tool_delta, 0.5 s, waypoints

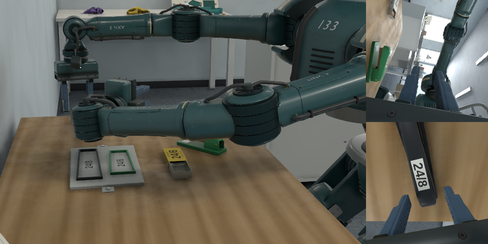R -284 388 1408, 0 100 -1, -91 -1 -41, 54. L -82 286 1110, 40 1 92, 0 -100 1, 24. Base. Camera 445, 0 29 96, 100 -1 0

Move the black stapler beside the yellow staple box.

R499500513500500500461 L500500500500499500500 B499500500
